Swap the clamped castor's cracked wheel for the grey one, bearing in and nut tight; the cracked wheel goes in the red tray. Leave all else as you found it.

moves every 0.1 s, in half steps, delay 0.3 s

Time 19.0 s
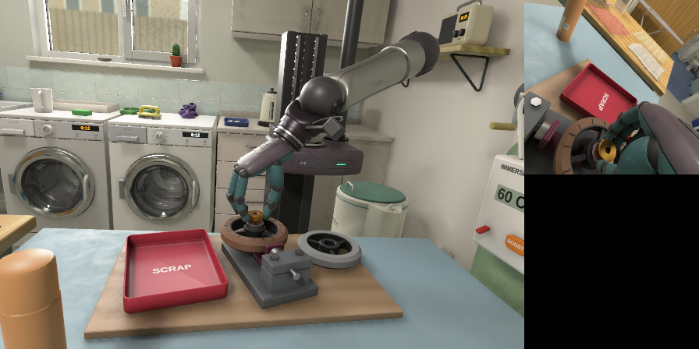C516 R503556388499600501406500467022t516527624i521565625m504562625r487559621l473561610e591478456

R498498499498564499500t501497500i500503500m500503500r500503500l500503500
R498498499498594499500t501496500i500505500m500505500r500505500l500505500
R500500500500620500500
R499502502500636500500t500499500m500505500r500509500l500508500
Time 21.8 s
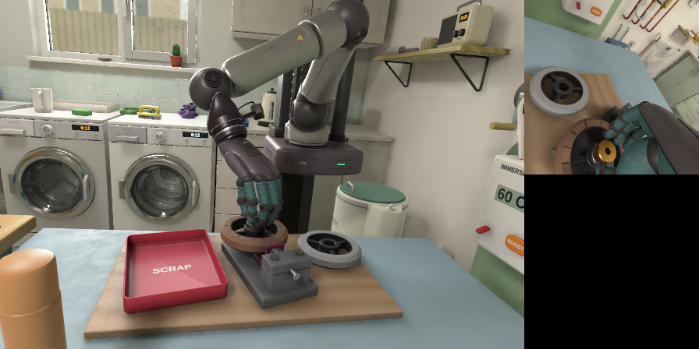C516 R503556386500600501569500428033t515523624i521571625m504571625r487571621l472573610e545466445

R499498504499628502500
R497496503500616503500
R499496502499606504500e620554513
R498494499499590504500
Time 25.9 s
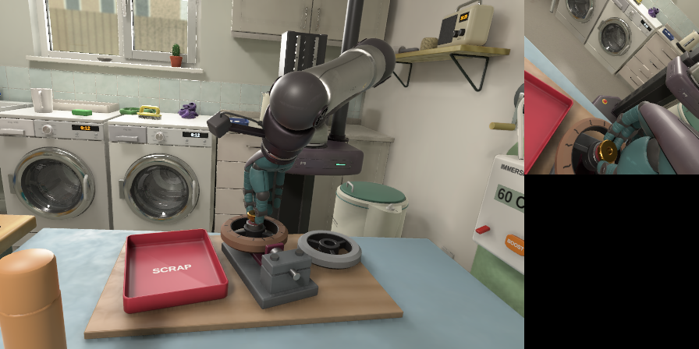C516 R503556387501600499463501593022t514526624i521565626m504562625r487556621l472559610e562486436

R497494500499356502500t502515496i499490497
R497494500499368504500
R497496500499388504500
R499496502499422504500
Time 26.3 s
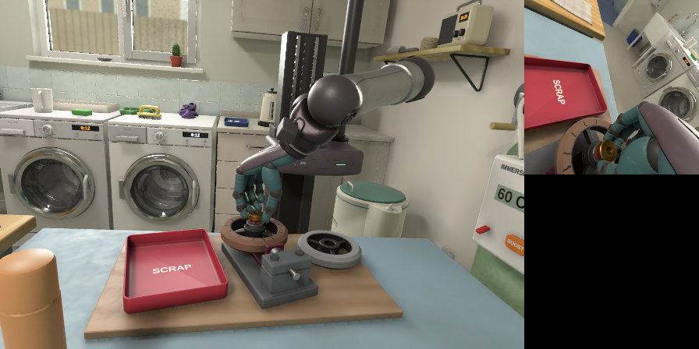C516 R503556387502600500408501539022t514527624i521565626m504562625r487556621l472559610e587492445

hold
hold
hold
hold
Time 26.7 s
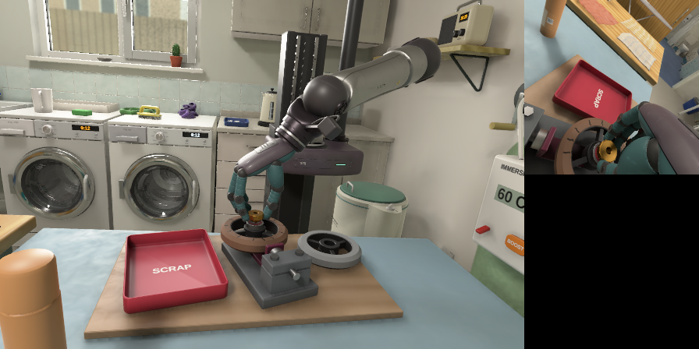C516 R503556387501600500403501475022t515527624i521565626m504562625r487556621l472559610e591480455

hold
R499498502
hold
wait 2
Rt501514496
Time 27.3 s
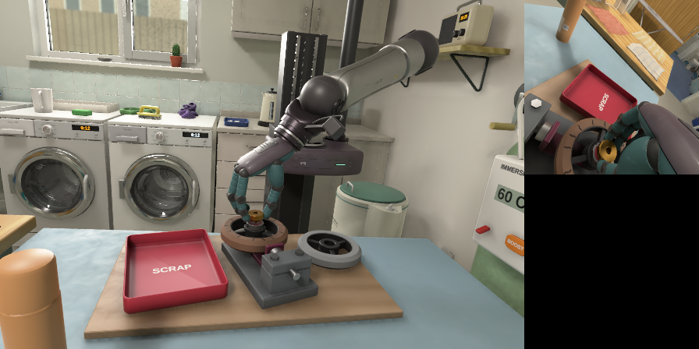C516 R503556387500600500405500468022t515527624i521565626m504562625r487556621l472559610e590477456

R499498502500506500500t500507499i500495499m500498499
R499496502500516500500t500499500i500501500m500501500
R497496500500538500500t500498500i500502500m500503500r500503500l500503500
R499498502500562500500t500496500i500504500m500504500r500505500l500505500
R499500502500592500500t501494500i500506500m500508500r500513500l500511500
R499500502500618500500t500497500i500504499r500510500
R499500502500634500500t500500499r500508500l500508499
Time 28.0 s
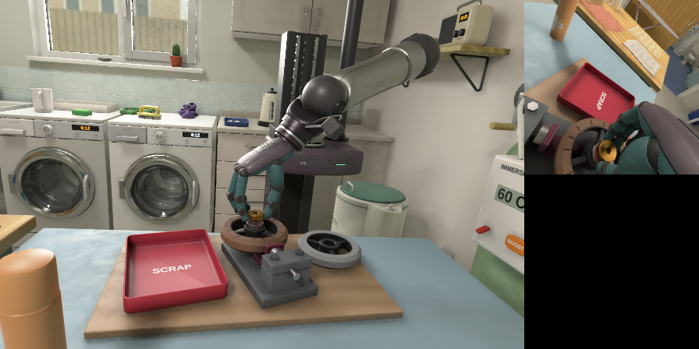C516 R503556387500600500403500475025t515525625i521567626m503564625r487557621l472560610e591480455

R499500502500642500500t500502500
R499500504500646500500
R499500504501644498500i500499500r500501500
R499498504501630498500
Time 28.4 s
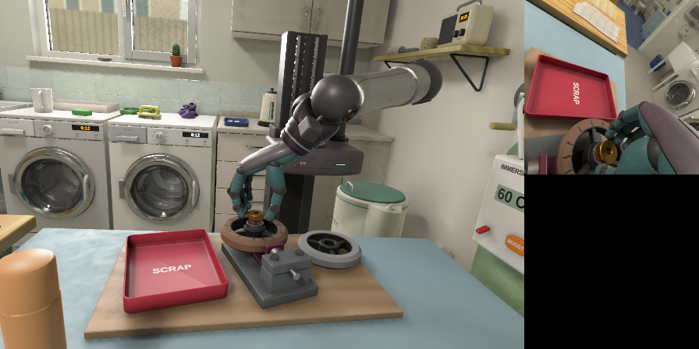C516 R503556387500600500405500531035t515521624i521572625m503571625r487569621l472571609e590495446

R497498503503614497500
R496498505503600497500e382468472
R496500505501594498500e372424490
R499496502500592497500e364404505
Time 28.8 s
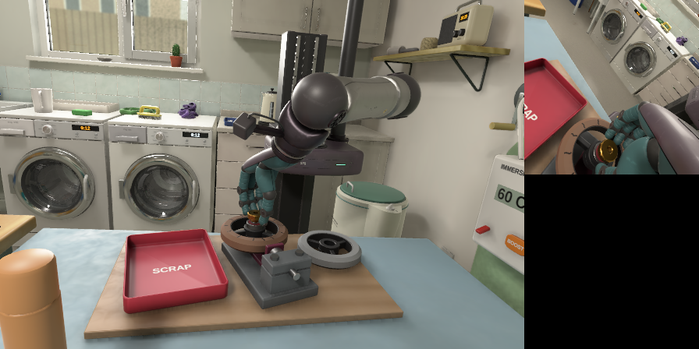C516 R503556387499600499454500589034t515522625i521571625m503571625r487571621l472573609e572502434

R500492500498590499500e368412513
R501492498498600499500e382436518
R501494498500618500500e403458517
R502496501500632500500
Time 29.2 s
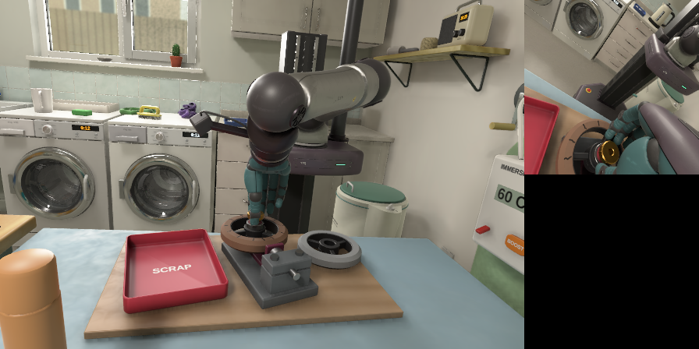C516 R503557388500600501506499600034t515523625i521571625m503571625r487571621l472573609e553494431

R502496501500642500500
R502496501498644499500
R502498501498646499500
R500498500498646499500
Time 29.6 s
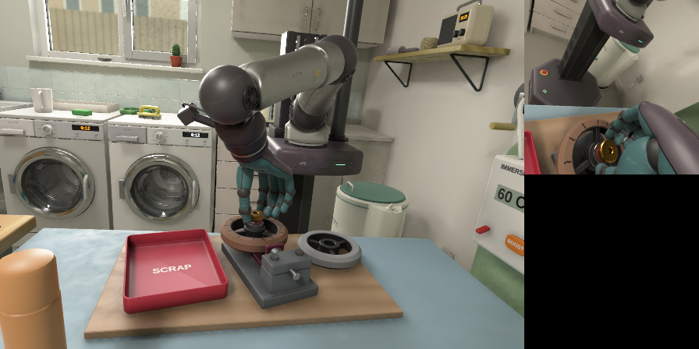C516 R503556387499600500562500579034t515523625i521571625m503571625r487571621l472573609e537485434

R499498502498648499500
R499498502498646499500
R497498503498646499500
R497498503500646500500
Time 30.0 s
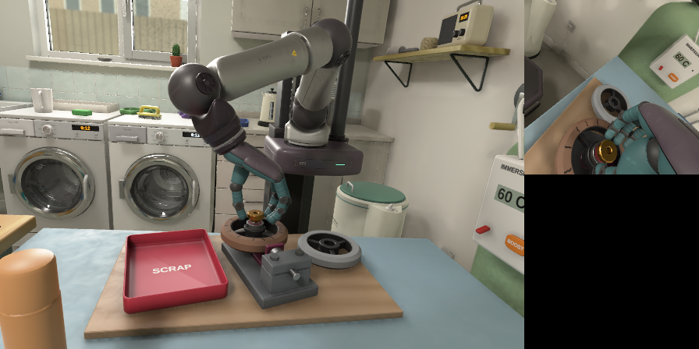C516 R503556387499600500599501512034t515523625i521571625m503571625r487571621l472573609e535476438

R497498503500646500500
R499498504500646500500
R499498504500646500500
R498498506499638502500
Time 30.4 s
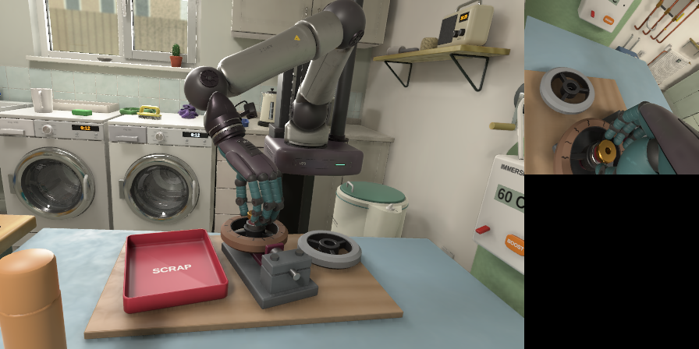C516 R503556387500600500577500437034t515523625i521571625m503571625r487571621l472573609e544465445

R499496504499628502500
R497496503499618502500
R499496502500608503500
R498498499499592504500
